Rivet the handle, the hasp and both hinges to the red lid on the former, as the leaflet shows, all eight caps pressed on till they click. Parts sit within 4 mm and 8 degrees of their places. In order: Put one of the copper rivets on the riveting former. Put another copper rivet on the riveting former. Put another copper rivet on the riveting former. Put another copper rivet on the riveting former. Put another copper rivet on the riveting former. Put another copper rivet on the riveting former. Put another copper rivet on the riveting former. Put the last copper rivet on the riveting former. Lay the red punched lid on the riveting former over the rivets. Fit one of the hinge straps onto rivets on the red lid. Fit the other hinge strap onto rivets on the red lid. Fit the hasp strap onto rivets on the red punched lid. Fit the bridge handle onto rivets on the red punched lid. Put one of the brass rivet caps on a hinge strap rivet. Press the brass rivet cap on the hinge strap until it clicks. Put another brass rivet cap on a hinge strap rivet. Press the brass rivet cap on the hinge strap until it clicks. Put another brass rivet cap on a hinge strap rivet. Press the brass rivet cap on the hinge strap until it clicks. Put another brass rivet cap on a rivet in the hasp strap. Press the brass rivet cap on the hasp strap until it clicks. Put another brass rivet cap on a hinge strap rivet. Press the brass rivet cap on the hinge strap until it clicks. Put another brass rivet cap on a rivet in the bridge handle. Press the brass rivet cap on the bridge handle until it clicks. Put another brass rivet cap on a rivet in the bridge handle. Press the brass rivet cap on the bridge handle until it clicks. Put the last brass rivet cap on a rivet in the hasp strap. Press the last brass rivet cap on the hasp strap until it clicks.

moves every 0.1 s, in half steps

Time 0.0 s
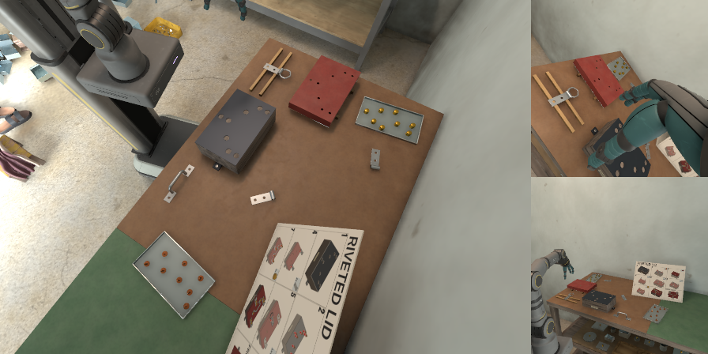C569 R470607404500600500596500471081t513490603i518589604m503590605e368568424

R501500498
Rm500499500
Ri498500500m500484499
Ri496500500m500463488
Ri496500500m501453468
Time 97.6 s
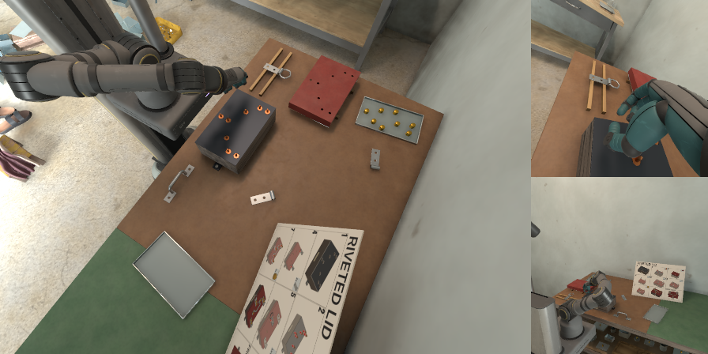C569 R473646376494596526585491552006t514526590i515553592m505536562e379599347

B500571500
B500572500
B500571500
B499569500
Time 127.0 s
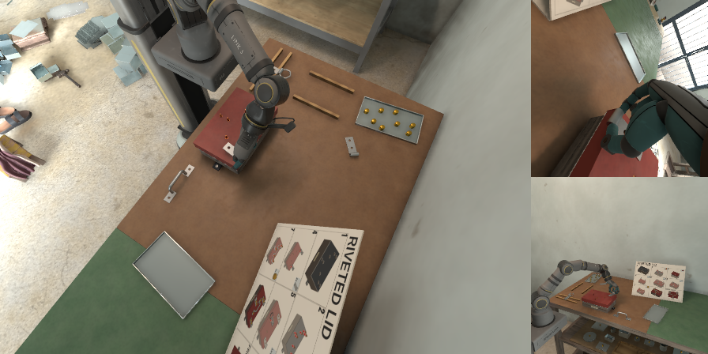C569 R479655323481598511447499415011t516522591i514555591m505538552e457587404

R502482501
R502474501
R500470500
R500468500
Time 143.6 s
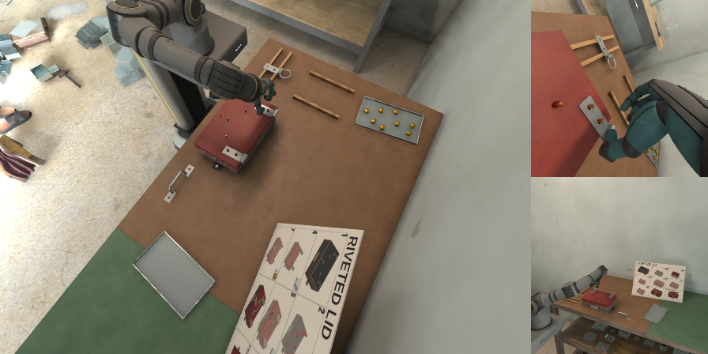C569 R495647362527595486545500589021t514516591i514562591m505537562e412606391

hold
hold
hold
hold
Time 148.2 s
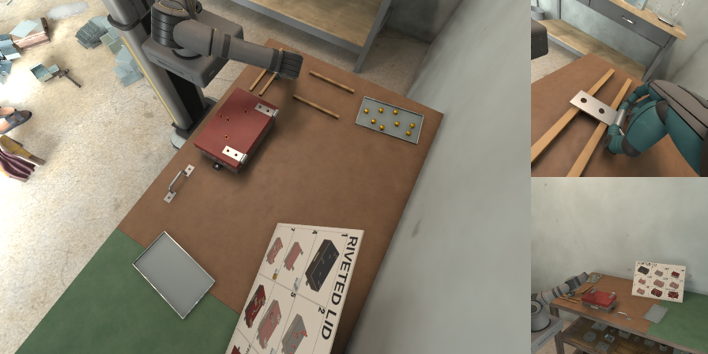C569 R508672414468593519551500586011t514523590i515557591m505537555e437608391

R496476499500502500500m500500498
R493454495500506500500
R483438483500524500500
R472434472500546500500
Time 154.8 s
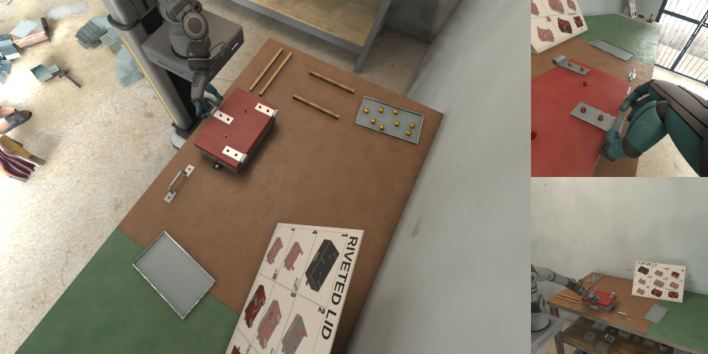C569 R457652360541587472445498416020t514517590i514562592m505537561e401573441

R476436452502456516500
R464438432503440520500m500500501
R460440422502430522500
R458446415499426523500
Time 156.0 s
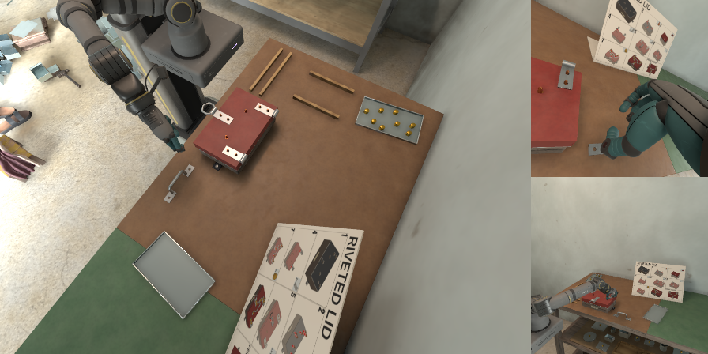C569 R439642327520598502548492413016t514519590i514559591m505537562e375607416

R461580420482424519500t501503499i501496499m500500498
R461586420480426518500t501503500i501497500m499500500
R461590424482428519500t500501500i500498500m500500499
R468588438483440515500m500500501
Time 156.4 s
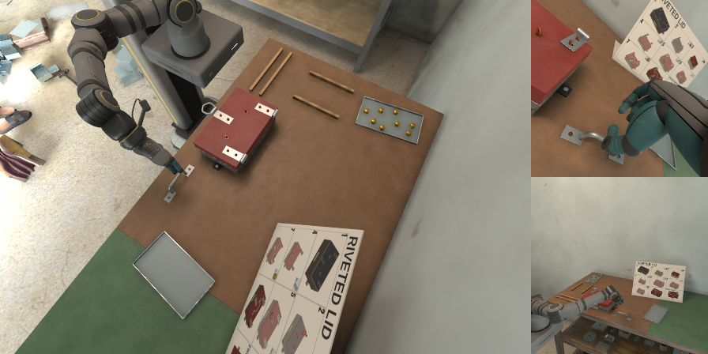C569 R433655315511599499578490438012t514522590i515556591m505537562e379621404

R477578454489454513500t500501500i500498500
R489556474t501505498i501495498m500500499
R494530487496486505500t500501500i500499500m500500501
Ri500502501m500500501
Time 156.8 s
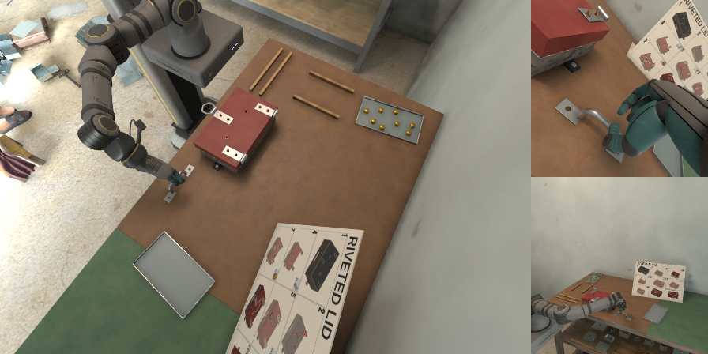C569 R431663310508600496587491451008t514524590i515554591m505536562e385628398

Rm500500501
hold
R502500501
R502502501
R502508501e497512501
R504516501
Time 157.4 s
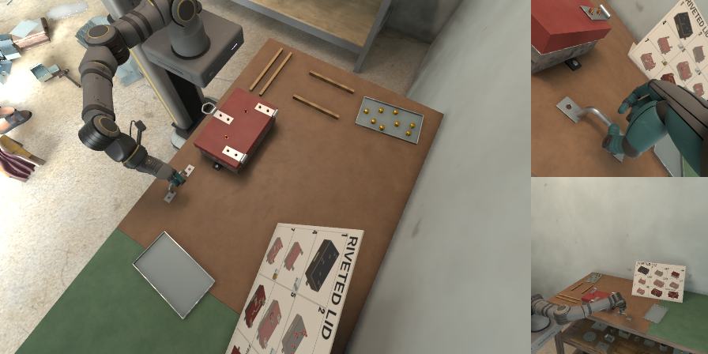C569 R431664310508600496587491452010t514523590i515556592m505536563e385628398

R504522501
R504524501t500502500i500497500
R502520501t500504500i500495500
R502514501i500495500
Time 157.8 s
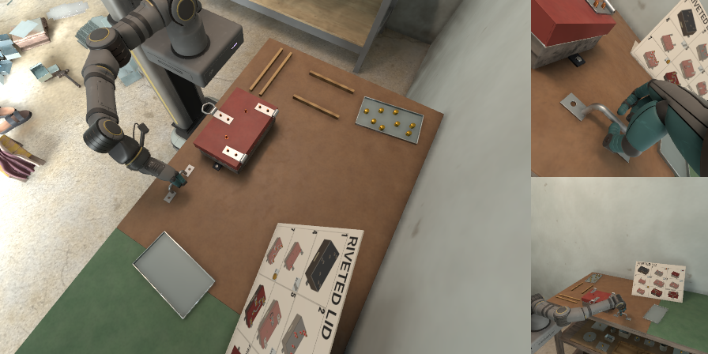C569 R431667310507600496587491452007t514525590i515553592m505536563e384630398

Rt500503500i500495500
Ri501495500
Rt500502500
Rt500502500
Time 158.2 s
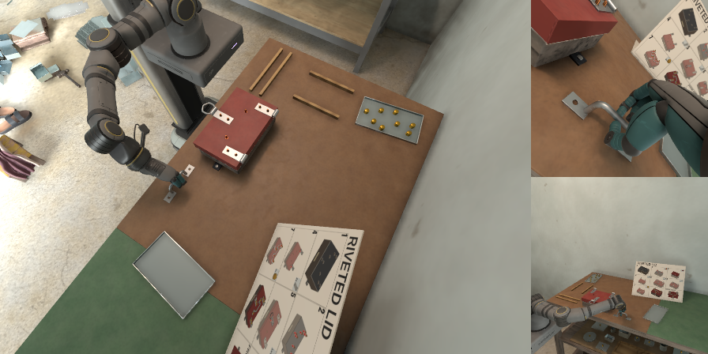C569 R431668310507600496587491452002t514528590i516548592m505536562e384631398

Rt500499500
Rt500501499i500497498m500500499
Rt501504497i501494496m500500497
Rt501507497i501493496
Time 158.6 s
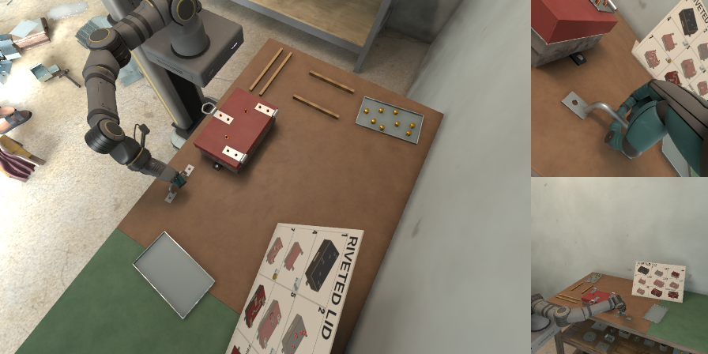C569 R431668310507600496587491452001t514528590i516546591m505536561e384631398

R500494500m500500497
R502474501t501507498i501494498m500500497
R503448503
R510418508t501507497i501493497m500500497
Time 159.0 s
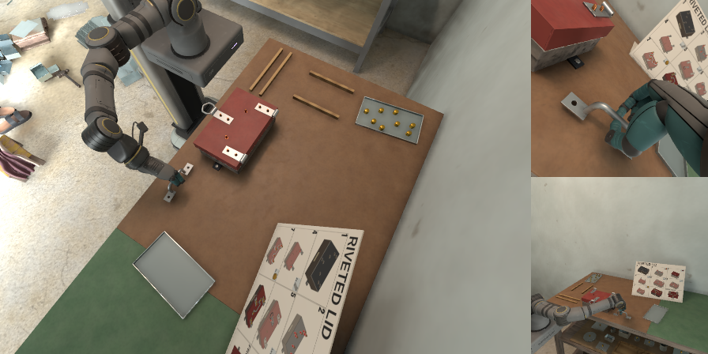C569 R431664311508600496587491452000t514529590i516545592m505536557e384629398

R519396516
R537388532500502500500e497448512
R554392547i501494497m500500498
R575408566t501506498m500500498
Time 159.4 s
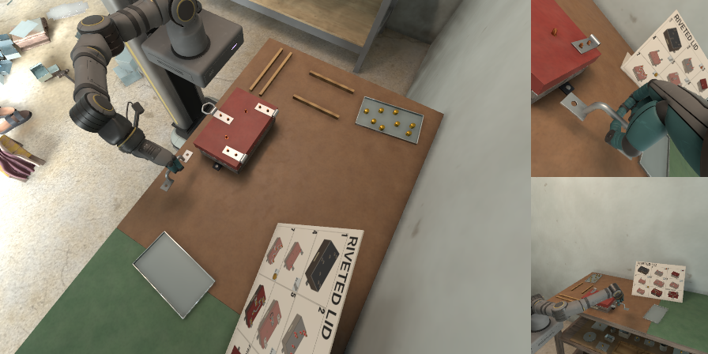C569 R436648315507600496587491451000t514529590i516545592m505537555e384622399

R594428582500502500500t501505498i501495497
R607450594m500501499e480456535
R615468601500502500500m500501499e483460532
R618480604t500504498e489462528
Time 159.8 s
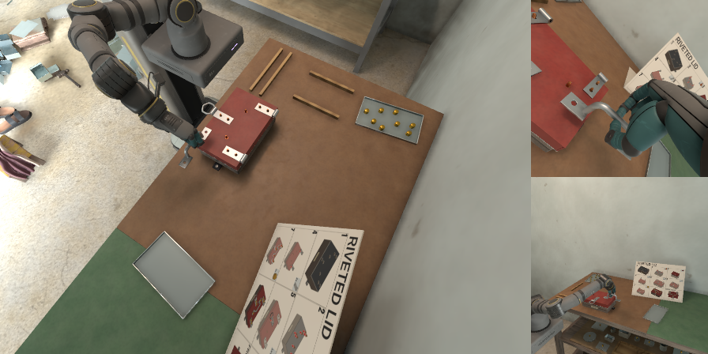C569 R451640329507600495586491450000t515529590i516545592m505537553e381615404

R619484607501502498500i501496498e498458523
R620488605e508452518
R613492600501502498500t501505498e514452514
R593508582e514464508
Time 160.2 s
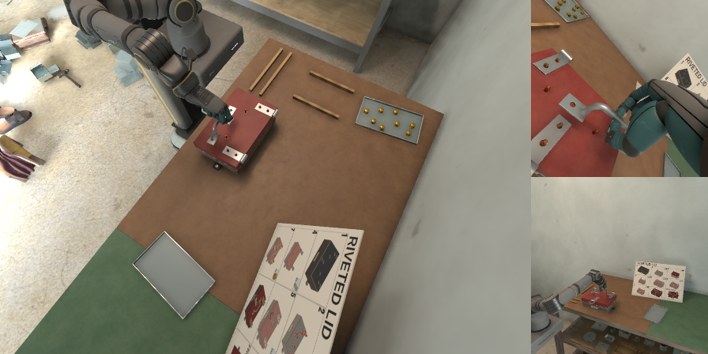C569 R468639344507600495585491449000t514528590i516545592m505538553e381608407

R565524558
R536530534
R518524516
hold
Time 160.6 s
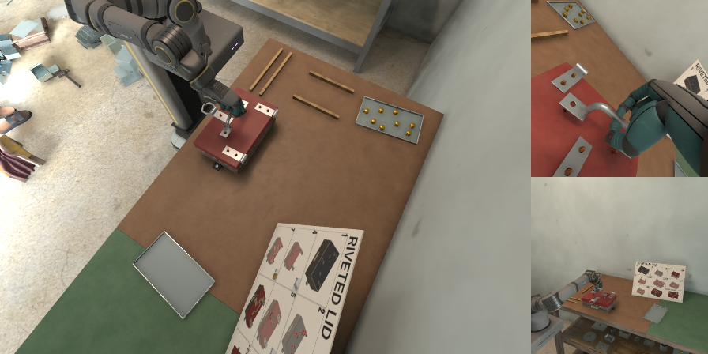C569 R474642350508600495585491449000t514528590i516545592m505538553e383605408

R504506501
hold
hold
hold
R501508498500510500500
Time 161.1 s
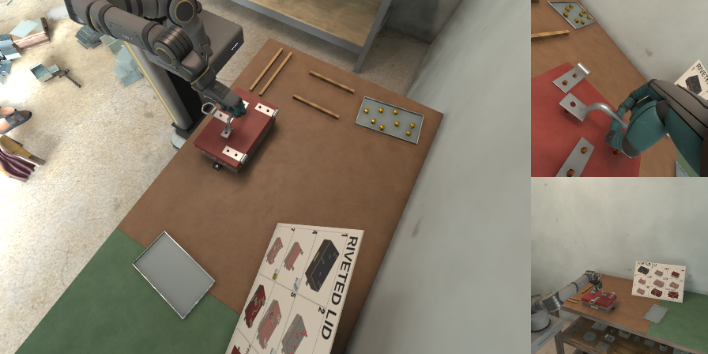C569 R474643350508600495585491449000t514528590i516545592m505538553e383605408

R501518498498516499500
R501524498498516499500
R501524498
R501520498
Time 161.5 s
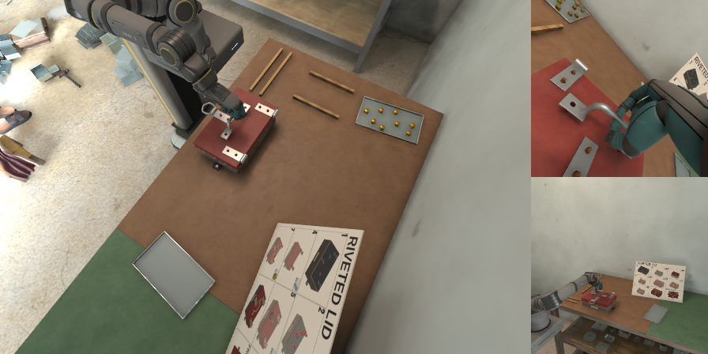C569 R474646350508599494582490443000t514528590i516545592m505538553e383603409

R500518500
R500514500
R500508500
hold
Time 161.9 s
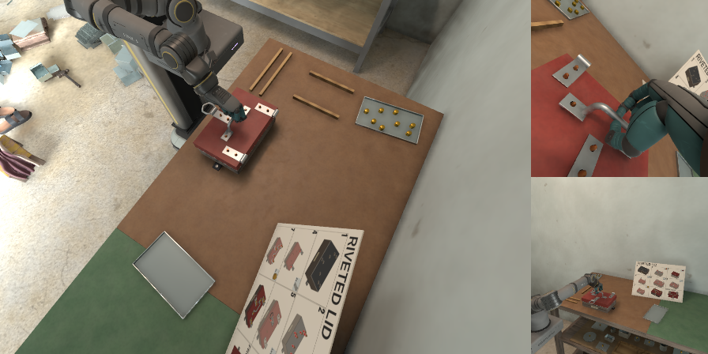C569 R474648350508599494581490443000t514528590i516545592m505538553e383603409

hold
hold
Rt500502499i500498499
R503502499t499500500i500499500
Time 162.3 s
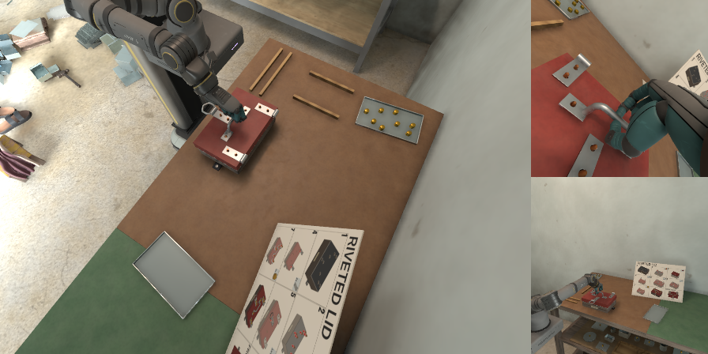C569 R474648350508599494581490442001t514528590i516545592m505538553e383603409

Rt500499500i500501500
R503504499t500498500i500502500
R500502500i500502499
R500502500t500497500i500503500
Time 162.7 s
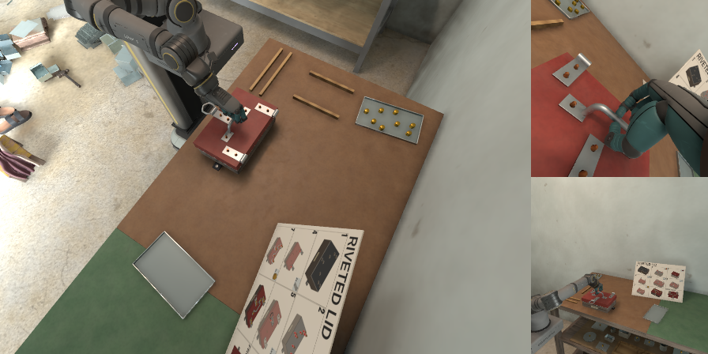C569 R474649350508599494581490442003t514526590i516547592m505538553e383603409

Rt500494501i499508500m500499503
Rt500496500m500499506
Rt501499500m500499506
Rm500500505
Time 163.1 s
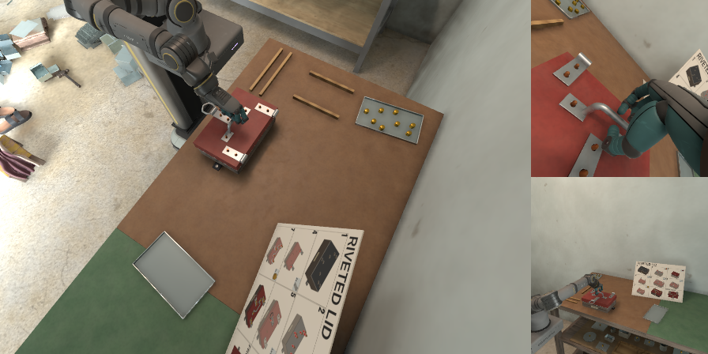C569 R474649350508599494581490442011t514522591i515555592m505536558e383603409

R502496501m500500504
R502478501
R502458501
R501444498
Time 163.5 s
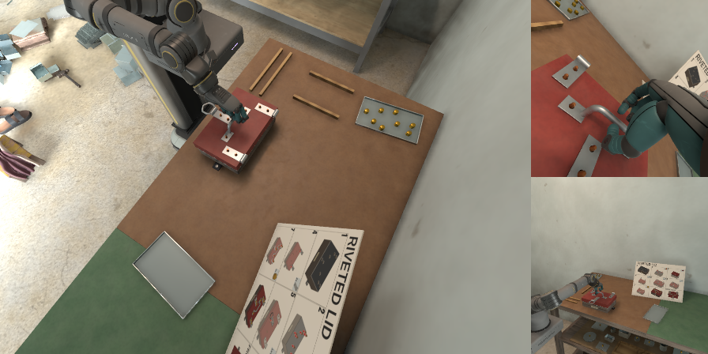C569 R474647350508599494581490442011t515523591i515555592m505536562e383603410

R501440498e504492501
R500456500e504496500
R502472501e503498499
Re502498501
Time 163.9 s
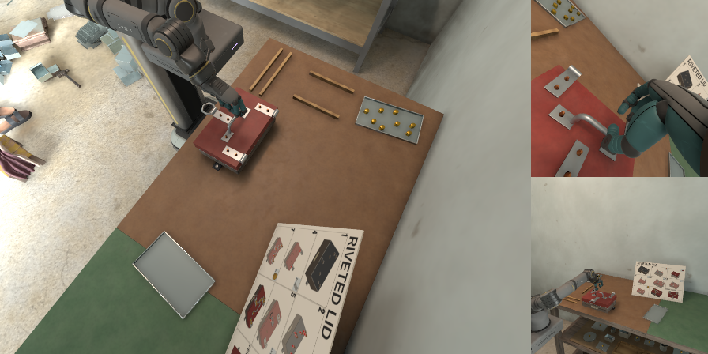C569 R474639350508599494581490442011t515523591i515555592m505536562e383602410

hold
hold
hold
B501500500
B509501501
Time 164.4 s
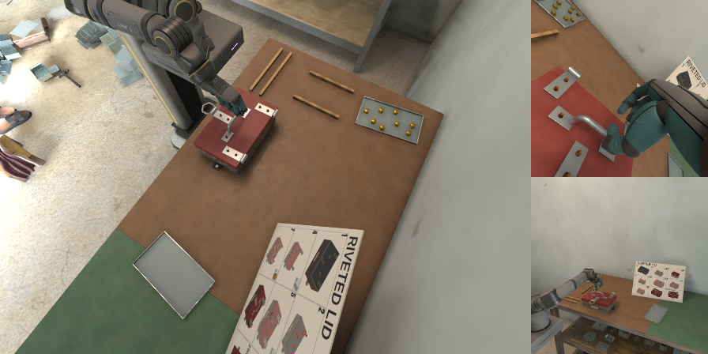C569 R474639350508599494581490443011t515523591i515555592m505536562e383601410

B522502502
B531503503
B528503502
hold
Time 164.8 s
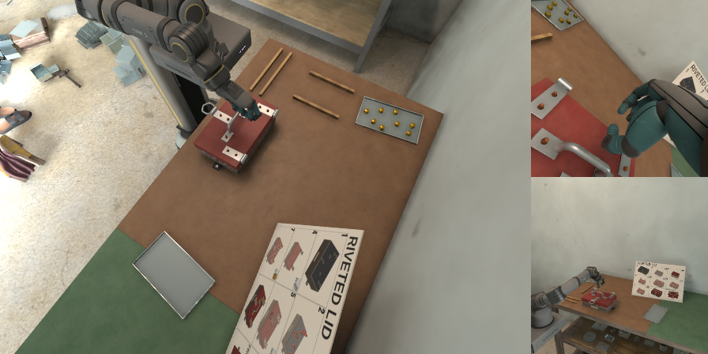C569 R484639346508600494582490443011t515523591i515555592m505536562e393601405

R495498502500502500500
hold
hold
hold
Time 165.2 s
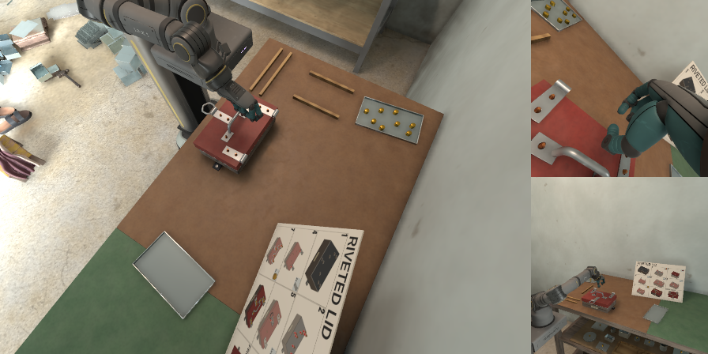C569 R484639346508600494581490442011t515523591i515555592m505536562e393601405

hold
hold
R511480504
R527464508497498501500t500501500
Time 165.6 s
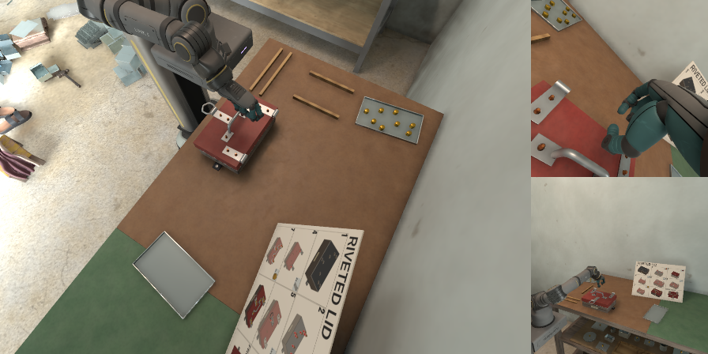C569 R484639346508600494581490442011t515523591i515555592m505536562e393601405

R562474522494496504500
R600500535491492505500i500499500
R630526547489492506500
R645540551486490508500e599452472
